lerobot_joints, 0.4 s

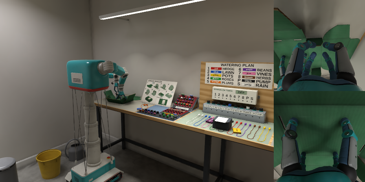R joints 81 2 -112 48 106 -54 10, 473 0 862, 0 0 -100, 65 76 0, 126, tips 0 -73 123, 73 0 123, 0 73 123, -73 0 123. L joints 62 24 -58 61 -122 80 94, 573 150 949, 14 0 -99, 64 76 9, 29, tips 0 22 124, 21 0 123, 0 -21 123, -21 0 123. Torso joints 590. Base. Camera -1204 -1672 1454, 75 63 -20, 64 -77 -2
{"right_j1.pos": 81.1, "right_j2.pos": 1.9, "right_j3.pos": -112.5, "right_j4.pos": 47.9, "right_j5.pos": 106.4, "right_j6.pos": -54.2, "right_j7.pos": 9.5, "right_grip.pos": 100, "right_thumb_x.pos": 0.0, "right_thumb_y.pos": -73.2, "right_thumb_z.pos": 123.0, "right_index_x.pos": 72.9, "right_index_y.pos": 0.0, "right_index_z.pos": 123.1, "right_middle_x.pos": 0.0, "right_middle_y.pos": 73.0, "right_middle_z.pos": 123.1, "right_ring_x.pos": -72.8, "right_ring_y.pos": 0.0, "right_ring_z.pos": 123.0, "left_j1.pos": 61.7, "left_j2.pos": 23.9, "left_j3.pos": -58.1, "left_j4.pos": 61.2, "left_j5.pos": -121.7, "left_j6.pos": 80.4, "left_j7.pos": 94.4, "left_grip.pos": 23, "left_thumb_x.pos": 0.0, "left_thumb_y.pos": 21.6, "left_thumb_z.pos": 123.5, "left_index_x.pos": 21.0, "left_index_y.pos": 0.0, "left_index_z.pos": 123.2, "left_middle_x.pos": 0.0, "left_middle_y.pos": -21.1, "left_middle_z.pos": 123.2, "left_ring_x.pos": -21.3, "left_ring_y.pos": 0.0, "left_ring_z.pos": 123.2, "t1.pos": 589.6, "forward.pos": 0.0, "left.pos": 0.0, "turn_left.pos": 0.0}

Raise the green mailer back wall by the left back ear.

{"right_j1.pos": 79.0, "right_j2.pos": 0.4, "right_j3.pos": -113.2, "right_j4.pos": 45.2, "right_j5.pos": 105.9, "right_j6.pos": -53.5, "right_j7.pos": 8.5, "right_grip.pos": 93, "right_thumb_x.pos": 0.0, "right_thumb_y.pos": -67.1, "right_thumb_z.pos": 125.3, "right_index_x.pos": 61.9, "right_index_y.pos": 0.0, "right_index_z.pos": 126.9, "right_middle_x.pos": 0.0, "right_middle_y.pos": 69.8, "right_middle_z.pos": 124.3, "right_ring_x.pos": -66.6, "right_ring_y.pos": 0.0, "right_ring_z.pos": 125.5, "left_j1.pos": 60.5, "left_j2.pos": 19.8, "left_j3.pos": -59.5, "left_j4.pos": 53.1, "left_j5.pos": -122.8, "left_j6.pos": 75.1, "left_j7.pos": 91.5, "left_grip.pos": 11, "left_thumb_x.pos": 0.0, "left_thumb_y.pos": 11.7, "left_thumb_z.pos": 123.6, "left_index_x.pos": 13.5, "left_index_y.pos": 0.0, "left_index_z.pos": 123.3, "left_middle_x.pos": 0.0, "left_middle_y.pos": -13.6, "left_middle_z.pos": 123.4, "left_ring_x.pos": -13.8, "left_ring_y.pos": 0.0, "left_ring_z.pos": 123.3, "t1.pos": 588.8, "forward.pos": 0.0, "left.pos": 0.0, "turn_left.pos": 0.0}
